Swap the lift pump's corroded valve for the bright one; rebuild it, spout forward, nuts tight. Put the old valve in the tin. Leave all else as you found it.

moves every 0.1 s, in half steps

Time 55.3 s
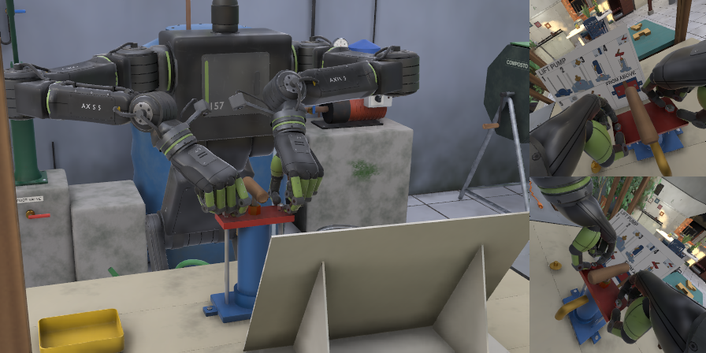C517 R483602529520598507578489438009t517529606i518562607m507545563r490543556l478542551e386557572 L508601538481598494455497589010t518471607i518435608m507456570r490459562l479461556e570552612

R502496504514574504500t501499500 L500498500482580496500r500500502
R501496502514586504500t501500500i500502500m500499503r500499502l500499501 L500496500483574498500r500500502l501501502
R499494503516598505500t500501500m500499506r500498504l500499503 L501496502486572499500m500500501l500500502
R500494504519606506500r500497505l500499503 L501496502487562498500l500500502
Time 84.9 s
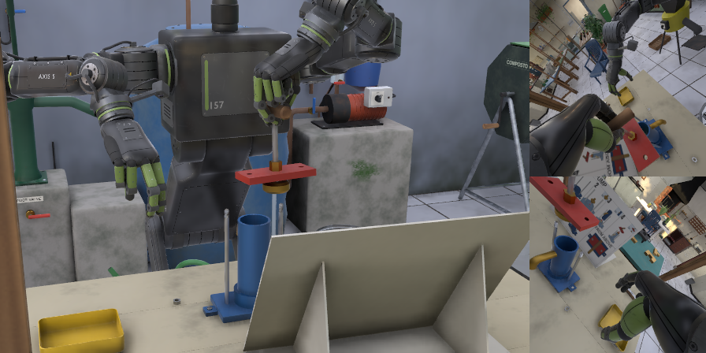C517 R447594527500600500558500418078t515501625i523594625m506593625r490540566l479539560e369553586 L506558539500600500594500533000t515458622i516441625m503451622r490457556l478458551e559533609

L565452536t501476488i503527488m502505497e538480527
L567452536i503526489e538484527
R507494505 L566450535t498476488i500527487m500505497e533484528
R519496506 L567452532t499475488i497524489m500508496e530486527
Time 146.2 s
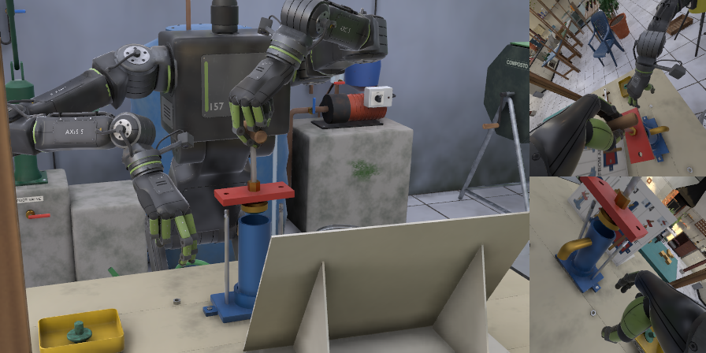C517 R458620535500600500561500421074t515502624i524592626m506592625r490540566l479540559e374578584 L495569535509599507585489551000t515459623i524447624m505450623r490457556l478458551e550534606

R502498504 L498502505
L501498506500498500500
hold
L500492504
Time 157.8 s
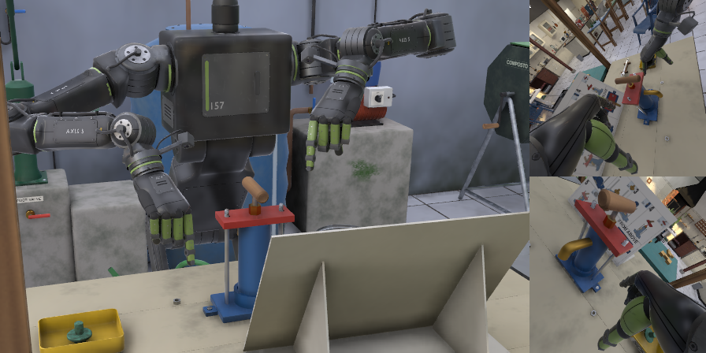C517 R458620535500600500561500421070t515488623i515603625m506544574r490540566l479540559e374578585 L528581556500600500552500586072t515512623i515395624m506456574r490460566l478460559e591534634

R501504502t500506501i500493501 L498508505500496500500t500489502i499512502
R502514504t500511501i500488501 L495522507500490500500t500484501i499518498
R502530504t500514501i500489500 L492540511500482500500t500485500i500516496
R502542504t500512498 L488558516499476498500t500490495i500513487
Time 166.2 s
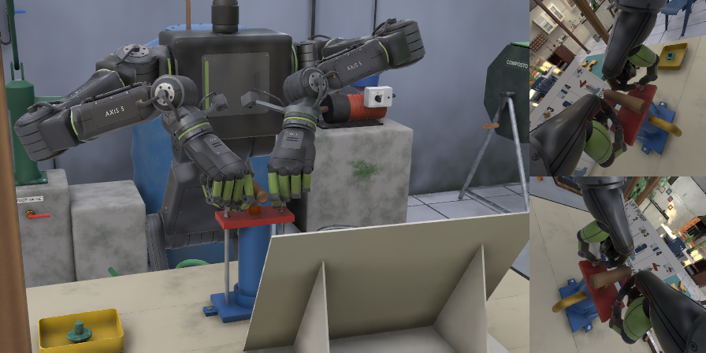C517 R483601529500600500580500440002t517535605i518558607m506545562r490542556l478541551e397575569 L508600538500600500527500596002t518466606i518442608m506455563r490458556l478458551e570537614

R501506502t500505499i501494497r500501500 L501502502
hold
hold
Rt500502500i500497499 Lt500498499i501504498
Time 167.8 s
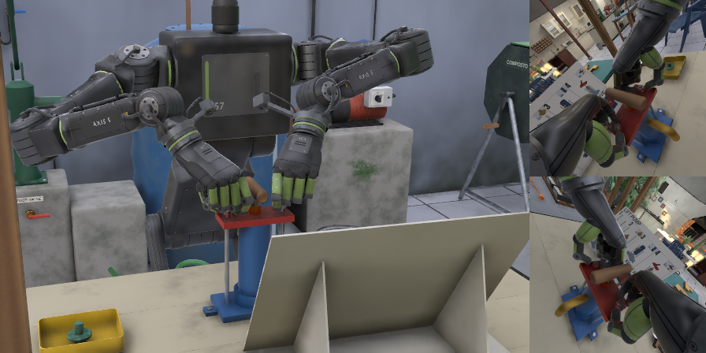C517 R483602530515599504579490440009t517530606i518564607m506544573r490540562l478539556e391579572 L508601538485599495527509596010t518471607i517435608m506457574r490459563l479461559e576542617

R501498502503492489500 L502498504505444513500r500500502l500500501
R501498502499488498500r500500502l501500502 L502498504515418508500r500500502
R501498502497486499500r500500502 L501496502517408507500
R501498502497486499500 L502498504519404506500
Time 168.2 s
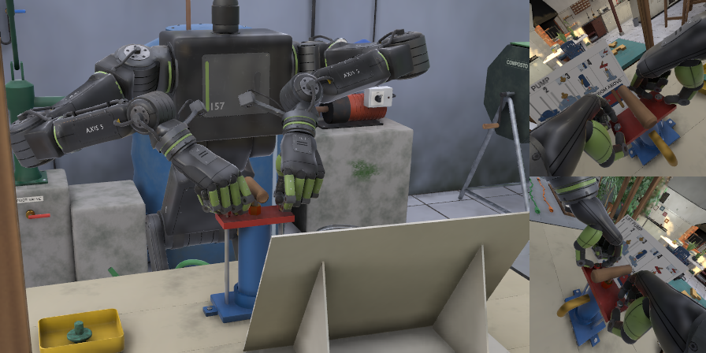C517 R483602530520598506582487445009t517530607i518564607m506543574r490540565l479539558e390580573 L508601538480598494483503599010t518471607i517435608m506456574r490459565l479461560e571543614

R501498502497488499500l500500501 L503498505518402504500
R502498504497488499500 L501496506520402503500e416492461
R502498504497486499500 L500496504521402505500
R502498504497486499500t500505500i500496501 L497496504518408504500t500495500i501505500e419528468
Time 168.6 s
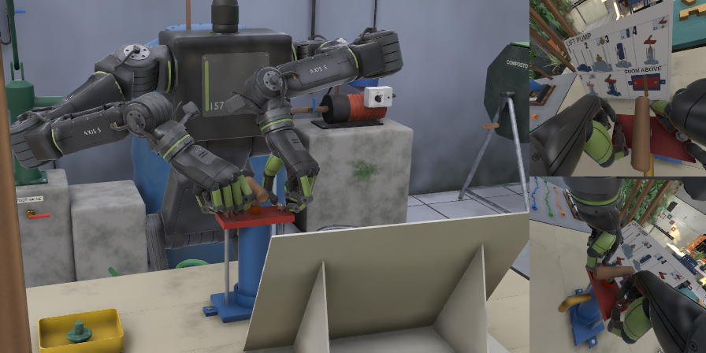C517 R483602530520598506588485454009t517530607i518564607m506543574r490540566l479539559e391580573 L508601538480598493418487555010t518471607i517435608m506456574r490459566l478461560e555542606

R502498504497488499500 L498498505518418504500
R502498504498492501500i500495500 L499498507514438504500i501505500
Ri500495500 L500498504507466501500t500498500i501505500
R502498504500498500500t500497499i500499499 L502498504503488501500t500503500i500501500
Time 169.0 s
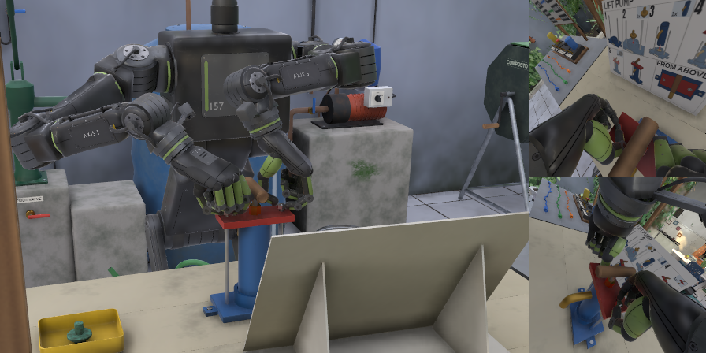C517 R483602530520598506590484460003t517534607i518560608m506543574r490540566l479539559e391580573 L507601539480598493402481512003t518467607i519441608m506456574r490459566l479461560e544546602

Rt501500498i501497498m500500499r500500499l500500499 Lt500500499i500503498r500500499l500500499
Rt501504497i501494496m500500497r500500497l500500497 L502500504497516499500t501496497i501506496m500500497r500500497l501500497
Rt501507497i502492496l501500497 L499500503491546496500t500493496i501507495
R499496503500508500500t500505498i501494497m500500497r500500497 L501498502486574494500i501507496m500500497r500500497
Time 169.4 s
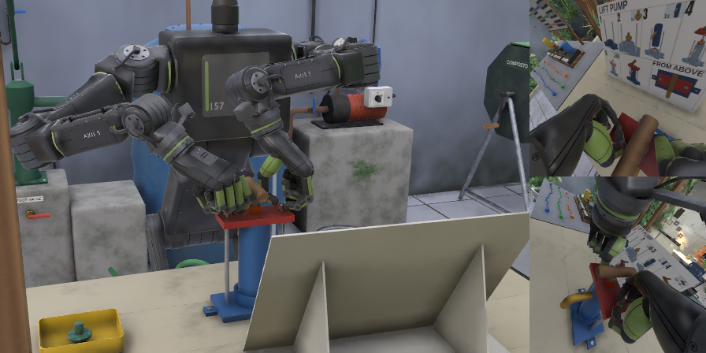C517 R483602530520598507591484461002t518534605i518558607m507543572r490540564l478539558e391580573 L508601539480598493404482519003t518467606i519442607m506456572r490460564l479461558e548546603

R499496503503518501500i501494498m500500497r500500497l501501498 L503498501481596494500t500492497i501509496m500500497r500500497l501500497
R498496501505530502500t500505498m500500497l501501498 L503500501478606494500m500500497
R498496501508544502500t501506498i501493497m500500497r500500497l500500498 L503500501478610494500t501493497m500500497r500500497e593510541
R498496501512564505500i501493496m500500497r500500497l500500498 L501500502478608494500m500500497r500500497l500500498
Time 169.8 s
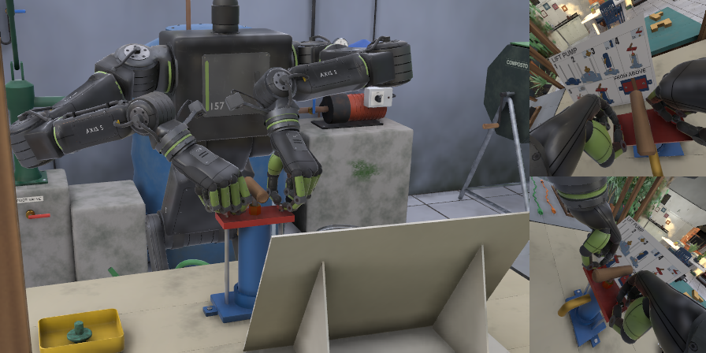C517 R483602530520598506581487442000t518535605i519557607m507544568r490540561l479540555e390580573 L508601538481598493448496585002t517466606i518442608m507456568r490460560l479461555e566546610

R497496499516584505500t501507498i502491496m500500497l500500498 L501502502479602495500e573516543
R496496500519598506500m500500497r500501497l500501498 L498502501481594494500i502510494m500500497r500499497l500499498
R496494500519606506500i501492496m500500497l500501498 L498502501484584495500
R496494500519610506500t500506497m500501498r499501498 L498500501486570496500
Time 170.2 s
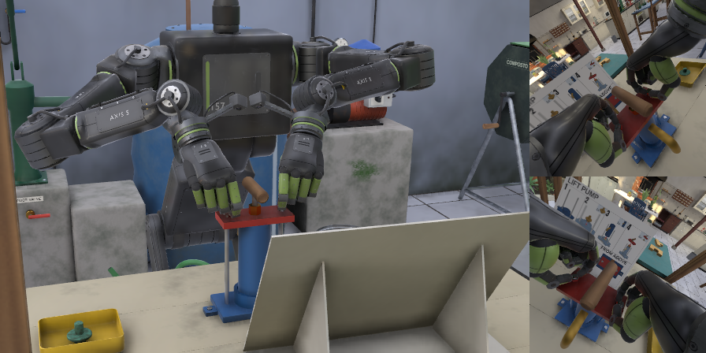C517 R483603530520598507526502404000t518536606i520556608m507544564r491541557l479541552e398580570 L508601538481598494516509598001t517465605i518442608m507456565r490459557l479460552e578550617

R495496503521612505500r499501499l500501499e594496468 L498500501490554499500m500499498r499499499l500499499
R494496506522610506500t500507496m500501499e588464466 L497500504493538499500
R495496507523610508500e584430466 L497500504493526499500
R493496508518592508500t500504498i501496498e559420475 L497500504496516500500t500497499i501505497
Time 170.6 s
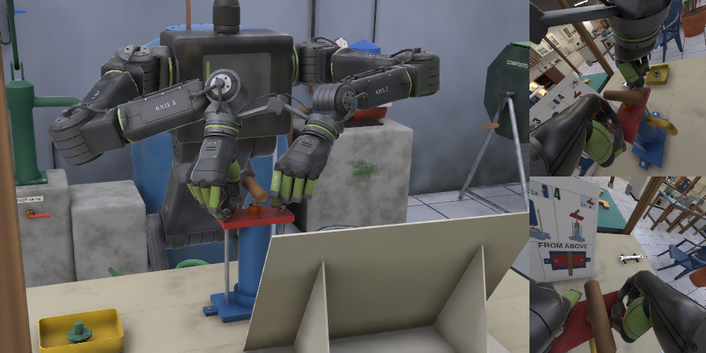C517 R483603530520598506447516417000t519536606i519556607m507545563r490542556l478542551e416573563 L508600538481598493545515588002t518465605i518442608m507455563r490458557l478459552e581553619

R493496508509552504500t500501500i500499500e532446487 Lt500499500i500501500m500501501
R493496508503506501500t500498500i500502500m500500501e498470496 L496502505500502500500t500502500i500498500r501500500
R495498507495462498500t499496500i499504500e465484503 Lt500505502i500496500
R496500505489428497500t499493500i499507499m500499503r500499502l500499501e437490509 L496500502503494501500t500506501i499495500
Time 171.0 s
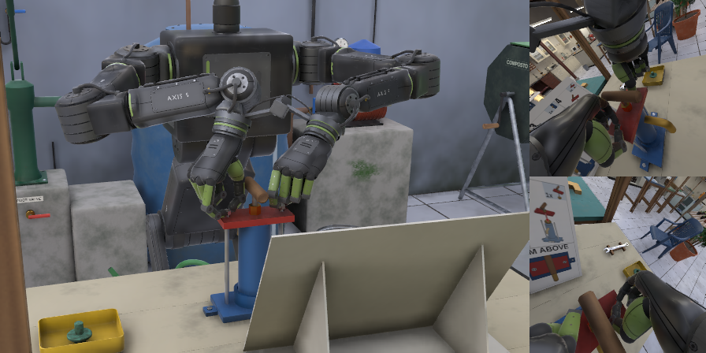C517 R483602530520598505438517423003t519534606i518559608m507545563r490542556l478542551e416565561 L508601538481598493549516586004t517467605i518440608m507456564r491458557l478459551e581554619

R499500503484404495500t498492501i499507499m500499505r500500504l500500503 L498498501503484501500t500502500
R501500502481390494500t499496500m500498507r500499503l500499503 L501498502505470502500t500500499i499497500m500500502r499501502l500501502
R502500504480386493500t499500500i500501500m500499507r500499506l501498506 L501498502508456502500m500500506r499501504l500501503e490476494
R504500503480390493500m500500506r500499505 L501500502513440502500t500501500m500500506l500501503e481490485
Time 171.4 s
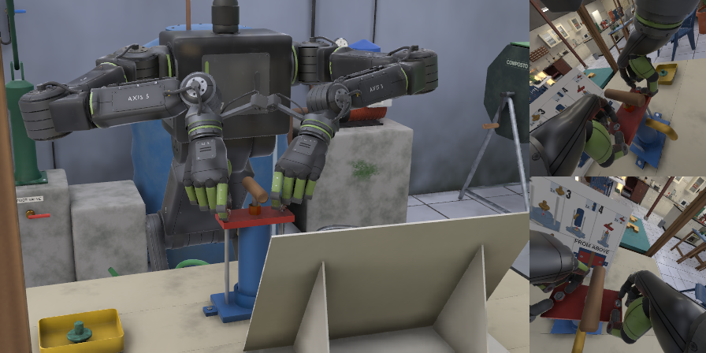C517 R482602530519598507507505400011t518528606i517566607m507543570r490541560l478540555e398565566 L507601538481598493529512595009t517470606i517435608m507456566r490459558l478460553e579551618

R504500503480396493500 L502498504516424505500t500501501m500500506r500500506l501502503
R502500504482404492500r500500502l500500502 L502498504517408507500m500500505l501501505
R502498504485414492500r500500502 L504496503519398506500r500500504
R504496503485424492500l500500501 L502496504521392505500r500500502
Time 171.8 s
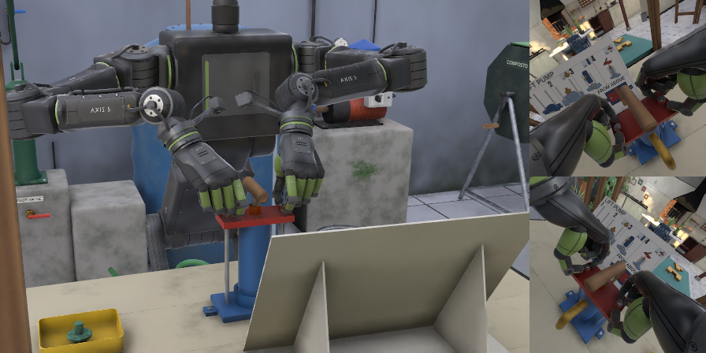C517 R483603530519598507564493424010t517529606i518565608m507543574r490540565l479539559e387567572 L508601538480598493476502597010t517471606i517435608m507457573r490460564l479461557e571549612

R503498501487442493500 L502498504522390506500r500500502
R503498501491458496500t500504500i500495500 L500496504522388506500t500495500i501506500l500500501e399494457
R502498504494472497500 L498498505523388506500
R502498504496482497500t500504500i501495500 L499496507521402505500
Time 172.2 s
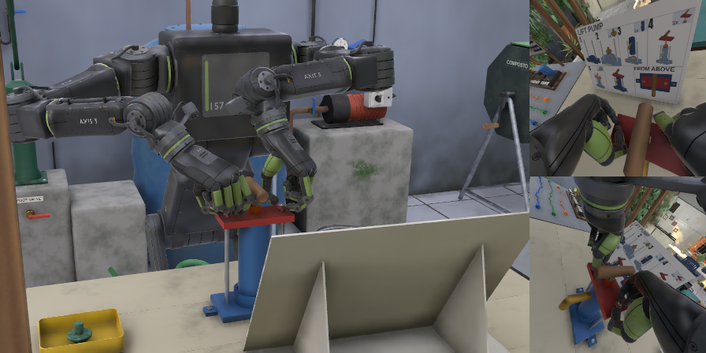C517 R483602530520598506589485457005t517532606i518562608m507543574r490540566l478539559e387568572 L508601538480598492409485539005t517468607i518439609m507457574r490460566l479461560e552549604

R502498504499490498500i501495500 L499498507514440504500t500502500i500506500
Ri500500499 L501500506505474502500i500506500
Ri500501499 Lt500501499i500502498
Rt500500499i500497498 Lt501496498i501504497m500500498r500500498l500500498
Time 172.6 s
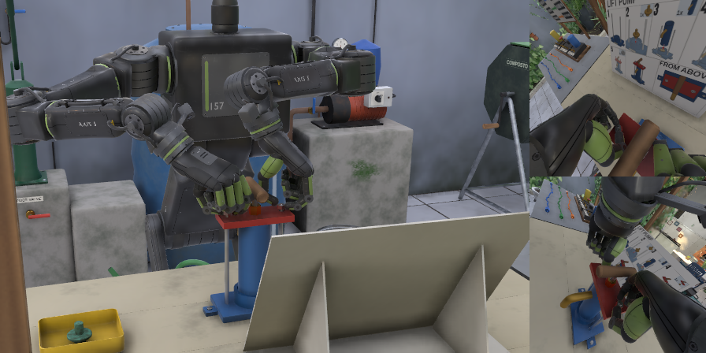C517 R483602530520598506591484461003t517534606i518561607m507543574r490540566l478539559e388568572 L508601539481598492402481510004t517469606i518443609m507457574r490460566l479461560e544550602

Rt501503498i501493498m500500497r500500497l501501498 Lt501492497i502506495m500500497r500500497l501500497
R501498502t501506497i502491497 Lt501493497
Rm500500497r500500497l501500497 Lt501492497i502510495m500500497r500500497l501499497
Rt500507497i501492496m500500497r500500497l500500498 Lm500500497r500500497
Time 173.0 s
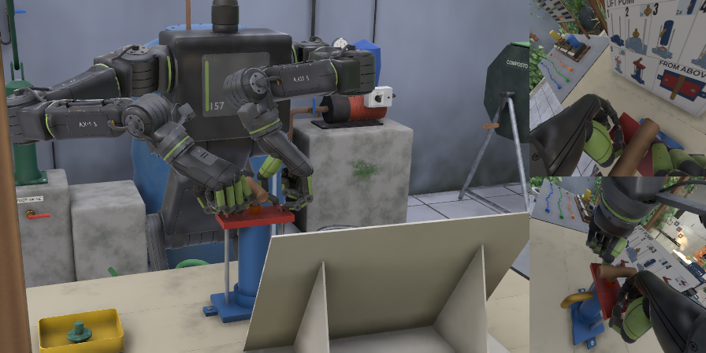C517 R483602530520598506591484461000t518535605i519557607m507543571r490540563l479540557e388569572 L508601539481598493402481511002t518467606i519442608m507456571r490460563l479461557e544550602

Rm500500497l500500498 L498498501t501493497m500500497l500500498
Rm500500497r500500497l500500498 Lm500500497r500500497l500500498
Ri501493497m500500497r500500497l501501498
Rt500507498m500500497l501501498 Lm500500497r500499497l500499498
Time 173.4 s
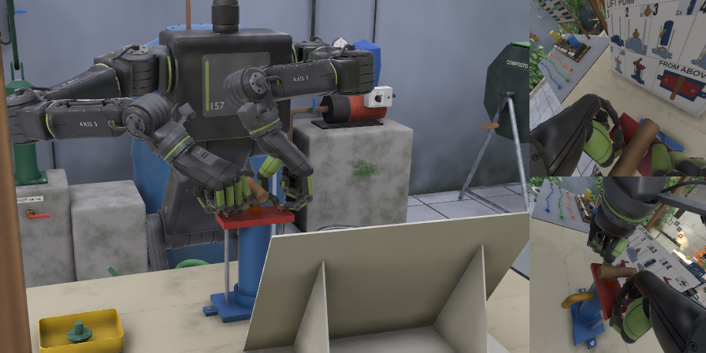C517 R483602530520598506591484461000t518536605i519556607m507543567r490540560l479540554e388569572 L508601539481598493402482511002t517466606i520442609m507456567r490460560l479460554e544550602

Rm500500497r500501497l500501498
Lm500500497r500499498l500499498
Rt501507497m500501498l500501498
Lm500499498r499499498
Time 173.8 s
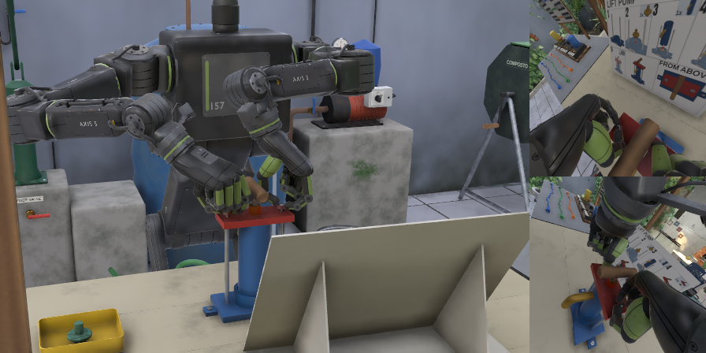C517 R483602530520598506591484461000t518536605i519556607m507544564r490541557l479541552e388569572 L507601539481598493402482511002t517466606i520442609m507456563r490459557l478459552e544550602

Ri502493496r500501499l500501499 L498500501497522499500
L500500500492552498500l500499499
R499498498501510502500e497490499 L500500500484580495500e572488520
R499498498504520503500t500507497i500492496m500501499r499502499 L500500500479600495500
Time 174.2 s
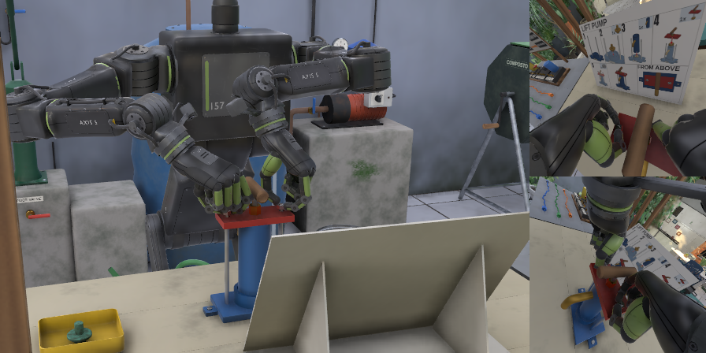C517 R483603530520598506590485458000t518537605i520555607m507544563r490542556l478542551e387568572 L508601539481598493411486543002t517466606i520442609m507455563r490458556l478458551e552549604

R499496498505534502500 L500502500478610494500
R497498499508548502500 L500502500478610494500e587510539
R495498498513564502500 L498502501480604493500
R494496497515578503500 L497502499481594494500e564514538
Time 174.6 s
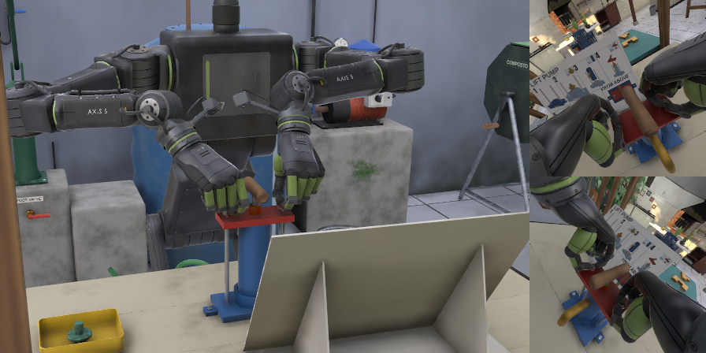C517 R484603531520598507567492426000t518537605i519555607m507545562r490543556l478542551e387566572 L508601538481598494477502597002t517465605i520442609m507455563r490458556l478458551e571550612

R494496497516590505500 L496502500482586496500
R492496498519602506500 L496500502484578495500
R491496500521610505500 L496502502486570496500
R491496500520614507500 L496502502489554497500
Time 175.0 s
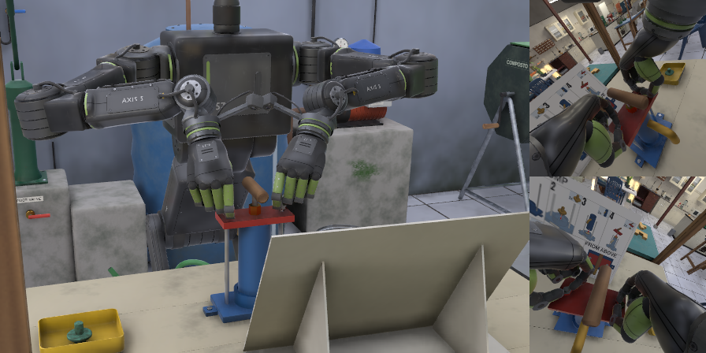C517 R484603530521598507499507400000t518537606i519555607m507545562r490543556l478542551e397565567 L508601538481598493531513594002t517465605i520442609m507455563r490458556l478458551e579553618

R490496503520614507500 L496500502492538498500
R489496506522612506500e595472474 L496500502495528498500t503494498i501511493r500499500
R490496507520596507500t500504498i501495498e576448482 L496500502496518500500t501497499i500507496
R489496508510558506500t500501500i500499500e547458490 L495502503498508501500t500499500i500501500r500500499
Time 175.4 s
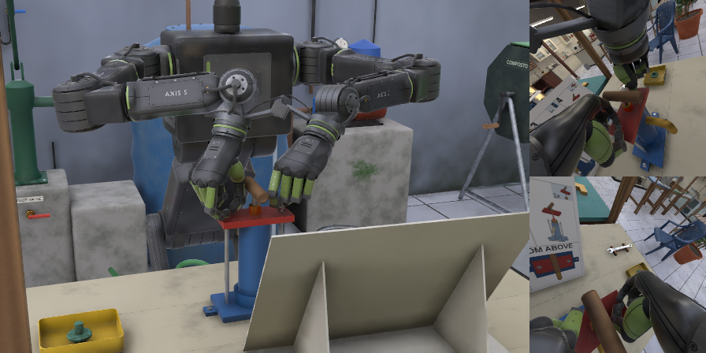C517 R484603530520598506433519428000t518537606i519555608m507545562r490543556l478542551e416560561 L508600537480598492548516586002t518466606i519443609m507455563r490457556l478458551e581555619

R489496508502514504500t500498500i500502500e510474497 L496502505t499501499i500498500r500501500
R491498509495468498500t500496501i500504499e471482504 Lt499504500i500495500
R494500506487434498500t499493500i499507499m500499502r500499501l500499501e444490510 L496502505502494499500t500506500i500491500m500500502r500501502l500501501
R496500502482408496500t498492500i499507499m500499505r500499502l500500503e421510518 L499500503504484500500t500504500i499492499m500501506r500501504e496488497
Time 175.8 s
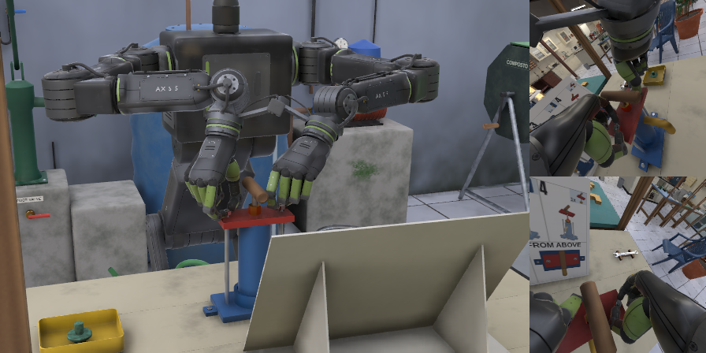C517 R482603531519598506457514411007t519531607i518562607m507545563r490543556l478542552e411556562 L507601538481598493546515588009t517471606i519437609m507455564r490459557l478459551e581556619

R500498500480394493500t498493500i499506500m500499506r500498506l500499504 L500498500505472502500t501501500i499494499r500501507l500501504
R501498502480390493500t499499500i499502500m500500506r500499504l501498506 L500498500508458502500m500500506l501501503
R501500502478392494500t500502500m499500506r500499507 L501502502513444502500t500499501i499501500m500500506l501501506e484494488
R504500503480398493500m499499505r500499505l501499502 L502498504515428503500t500500501i499502500r500500502l501501504e472504478
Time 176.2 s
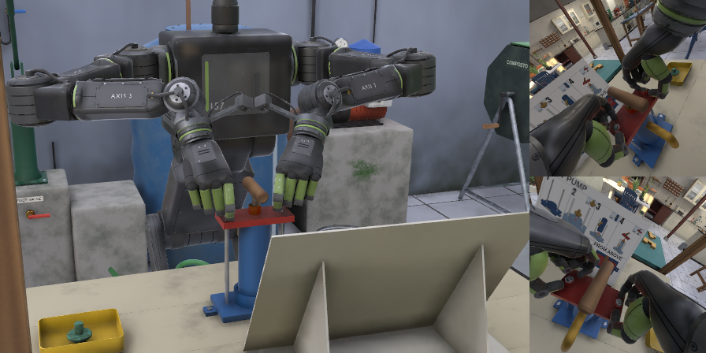C517 R482603530519598507534500406012t517528607i517565607m506544571r490541563l478539558e393559568 L507601538481598494513509599011t518471606i518433608m507456572r490459563l478460556e579553617

R504498503483408493500m500499504r500499503l500500502 L502496504516414505500r500500502l501501504
R502498504483416493500i500499500m500500502r500500502 L502496504517402507500m500500502r500500502l500500502
R501498502486424494500 L502496504520392507500i500501500r500500502
R503498501488440495500 L502498504522388506500l500500501e409484454
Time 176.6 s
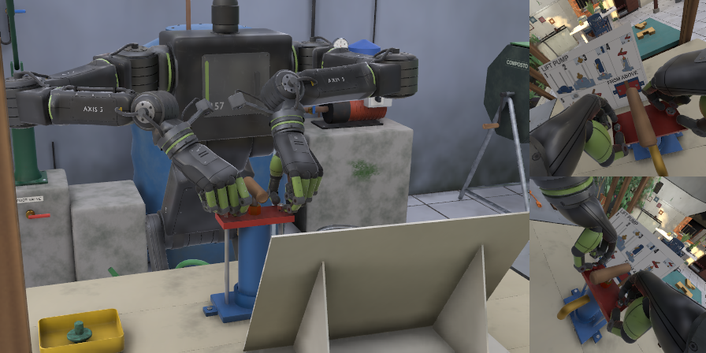C517 R483602530519598507580488441009t518530606i518565607m506544574r490540566l478540559e386561572 L507601538479598493443494582010t518471607i517435608m507457574r490460566l478461559e568552610

R503498501491456496500t500504500i501495500 L500498504523390506500t500496500i501505500e399476457
R502500504494468497500 L500496504523390506500
R504500503496478497500 L500494504521396505500t500496500i501505500
Ri499500500 L499500507515430503500i500505500
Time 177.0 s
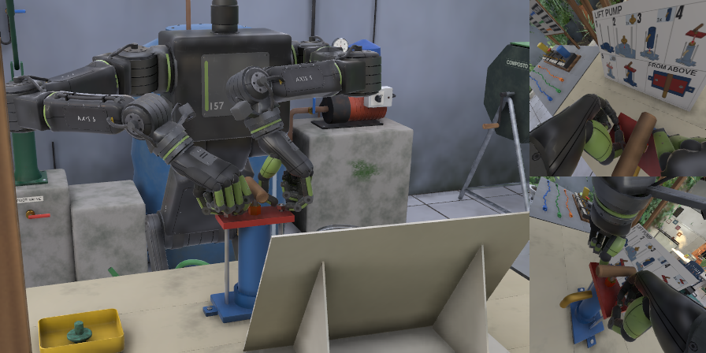C517 R483602530520598506590484460004t518534605i518561608m506544574r490540566l478540559e387563572 L507601538481598492403482518004t518467607i518440608m507456574r490460566l479461560e548550602

R502498504500496500500t499501501 L499498507508468502500t500498500i500505500
Rt500497501i500499500 Lt500498500i500500499
Rt500500499i501496498m500500499r500500499 L500498504500504500500t500501499i500501499
Rt500503498i501493497m500500497r500500497l501500498 L501500502494532497500t500499498i501504498m500500499r500500499l500500499e523494506
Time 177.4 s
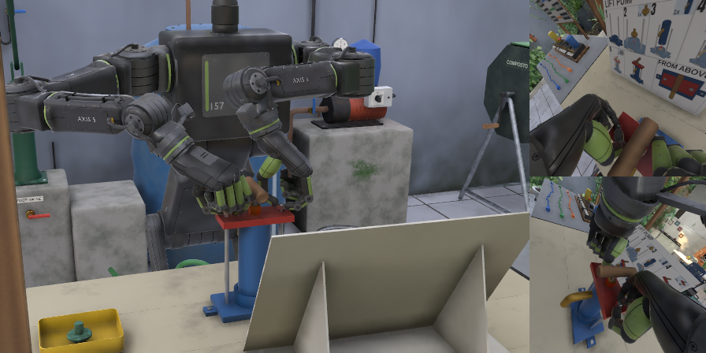C517 R483602530520598506591484461004t518533606i518561608m506544574r490540566l478540559e387563571 L507601539480598493403481512002t518466607i518440608m507456575r490460566l479461560e544551602

R501498502500504500500t501507497i502491496 L503500501488560495500t500496497i501508497m500500497r500500497l501500497
R502498504502512499500t500505498i501493497m500500497r500500497l501501497 L504498503484586495500t501493496i502510495e575492521
R499496503503524501500t500503499i501495498m500500497r500500497 L503498501479602495500m500500497r500500497
R498496501506538503500t500500501i500499500m500500497l501501498 L501498502478608494500t501492497i502509495m500500497r500500497l501500497e591500537
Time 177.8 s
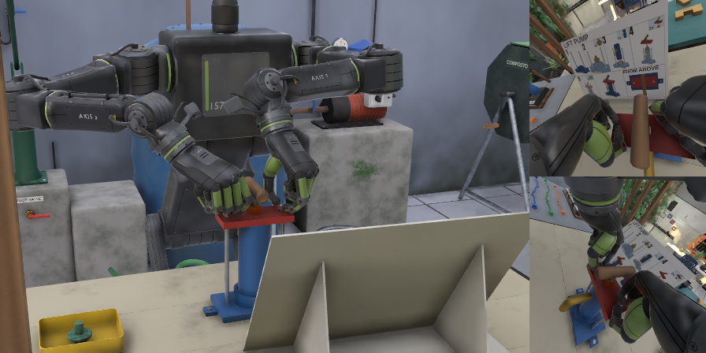C517 R483603530520598506585486450000t518535605i519557607m506544569r490541562l479541556e386562572 L507601539480598493432491573001t518466605i518442608m507456571r490460563l479461557e559550606

R498498501511552503500t501500500m500500497r500500497l500500498 L501498502478608494500m500500497
R496498502514566504500t500502499i500498499m500500497l500500498 L500498500479600495500m500500497r500500497
R496496502514576504500t500501499m500500497r500501497l500500498 L500498500482588496500m500500497r500500497l500500498e557516535
R496496502516588505500t499501499i500496498m500500497r500501497l500501498 L500496500482582496500
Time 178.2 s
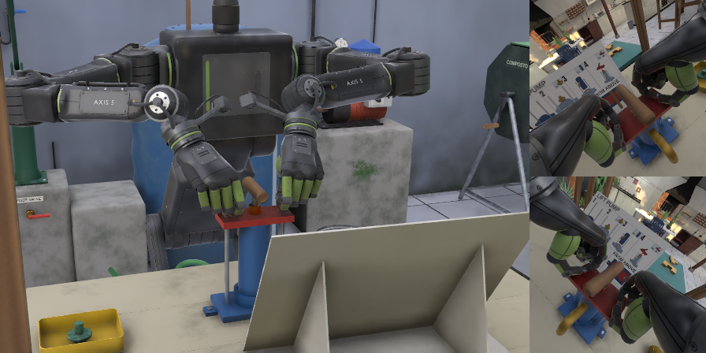C517 R483603530520598507557494418001t518535605i519559607m506544566r490541559l478541554e388560571 L508601538481598494488504599001t517465605i519442609m507456568r490460560l479461554e575552614

R496496502519602506500t500502499l500501498 L498496501484576495500i501510494m500500497r500499497l500499498
R496496502519610506500t500503498i501495497m500501498r500501498l500501498 L498496501485566497500
R495496503519610506500t500504498i501494497 L500496500488550499500i502510494m500500497l500499499
R496496505522612506500t499505497i501493497r500501499e598488467 L500496500491536500500e507508505
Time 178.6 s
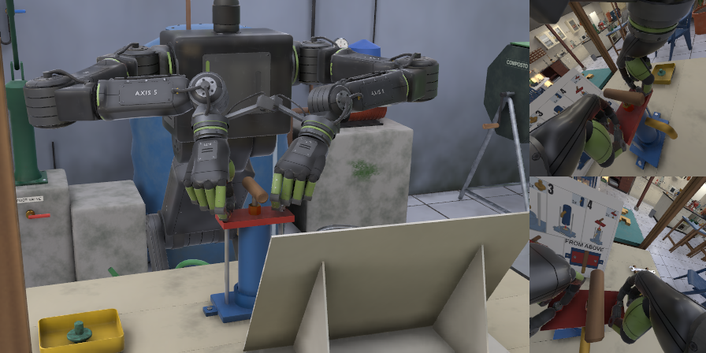C517 R483603530520598506484510402002t519535605i519558607m506545563r490542557l478542551e402559564 L507601538481598494536513592001t517465605i518442609m507456565r490459557l479460552e580555618

R496496505522610506500t499505497r500501499e599480474 L498496501493526499500m500499498r500499499l500499499
R495496507517588507500t499508497i501492497m500500499e578470485 L499494503495516498500e502504499
R495496507509550504500e540470494
R495496507504518503500 L500496504500502500500r499499499l500499500
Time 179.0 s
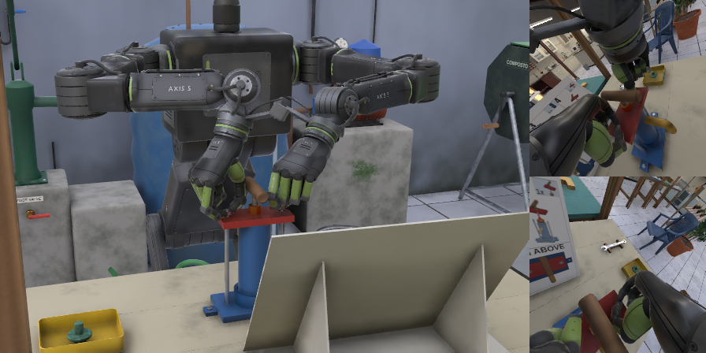C517 R483603530520598506429519432001t519535606i519557607m506545563r490543556l478542551e417554561 L507601537480598493548516586002t518466606i518443608m507455563r490458556l478459551e580556618

hold
hold
R498498505t499506497i501494497 L499496503t500494497i501506496
R499498503500494500500t500502499i501498499e498488501 Lt500498499i500502499
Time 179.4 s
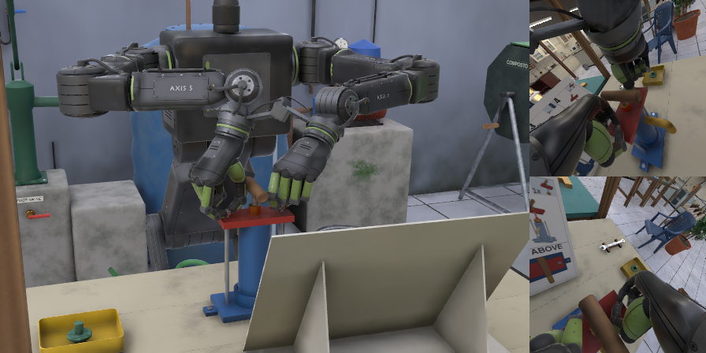C517 R483603530520598506429519433001t519535606i518557608m506545562r490543556l478542551e418553561 L507601537480598493548516586002t518466606i518443608m507455563r490458556l478458551e580556619

R499498503495468498500t500499500i500501500e480478504 Lt500501500i500499500
R499498503489438497500t500497500i499503500 L499496503500498500500t500503500i500497500
R499500503484412495500t500495500i499505499 L499498503503488501500t500505500i499495500
R499500503481396494500t499493501i499507499m500499505r500500503l501498502 L499500503505476502500t500506501i499493499m500501505r500501504l500500502
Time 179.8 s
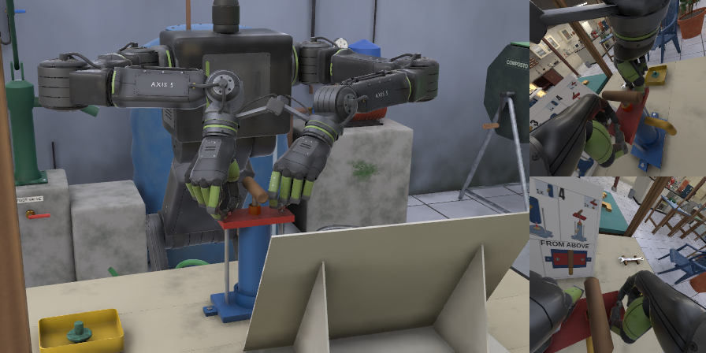C517 R483603530519598506469512406007t519531606i518561607m506545562r490543556l478542551e409551563 L507601538480598493543515589008t518470606i518439608m507455563r490458556l478458551e580556618

R499500503480388493500t499495500m500499506r500499504l500499502 L499500503507462501500t499502500i499495500m500502507l501502505
R502500504480388493500t499499500i500503501m500501507r500498507l501498506 L499498503510448501500m500502508r500502507l501503505
R500500504480394493500t499502500m500500506r500499504l500499503 L500500504514432504500t500499499m499500506l501502505e476502481
R502498504480402493500m500500505r500500504 L502498504516418505500m499499504r500500504l500500503
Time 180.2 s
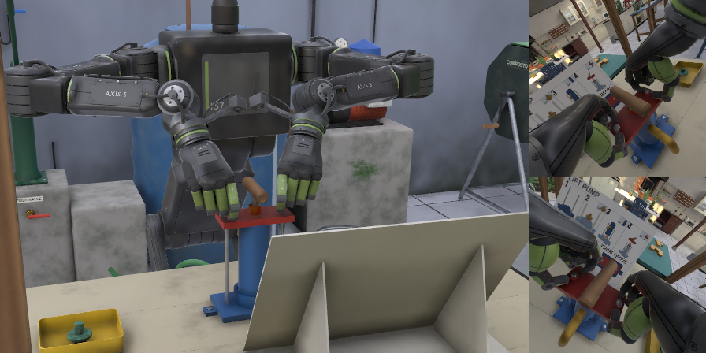C517 R483603530519598507536500407012t518528607i518565608m506544570r490541562l479540556e391555569 L507601538481598493510508599010t517471606i517435608m507457571r490460563l479461556e578554616

R502498504483412493500m500499504r500500502l501499503 L502498504517406507500m500499503r500500502l500500502
R502500504486420494500 L502496504519398506500r500500502l500500502
R501500502487434493500r500500502 L502498504522394506500
R501500502490450494500i500498499r500499502l500500502 L500498504522392506500t500499501i500502500e407480457
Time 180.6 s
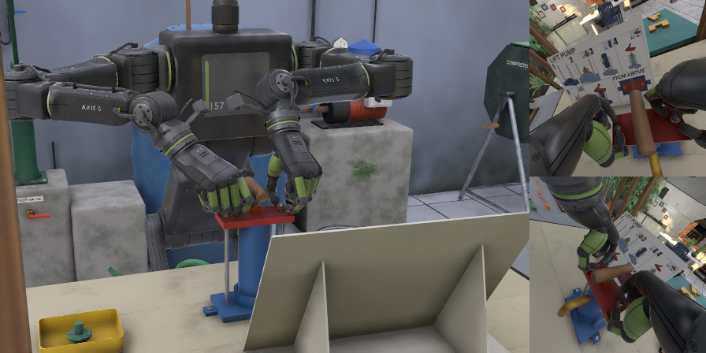C517 R483602530519598507581489442009t518530606i518565608m506543574r490541564l479539559e386558572 L507601538480598493441494581010t518471606i517435608m507457574r490460565l478461559e565553608

R501500502491464496500t499503501i500495500e500508500 L498498505523390506500t500495500i501505500r500500501
R502500504494474497500i500495500 L498496505523390506500i501505500
R502500504496484497500t499503500i500495500 L499496507518416504500i501505500
Rt500502500i500499500 L501500506510456501500i501505500
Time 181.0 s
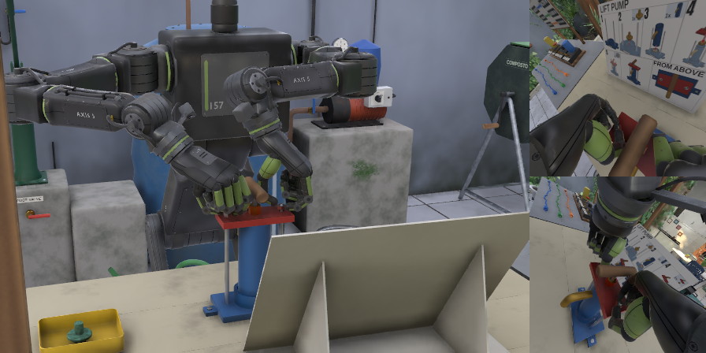C517 R483602530520598507590485460003t518534606i518561608m506543574r490540566l479539560e387559571 L507601539481598493403482514003t518466606i518440608m507457574r490460566l478461560e546551602

L502498504503484501500t500499500i500500499
R502500504t500497500i500498499 L500498504t500503500i500501499
Rt500500499i501495498m500500499r500500499l500501499 L500498504497520499500t500499499i500504498m500500499r500500499l501500499
Rt501504498i502492496m500500497r500500497l501500497 L501500502492550498500t500496497i501507497m500500497r500500497l501500497
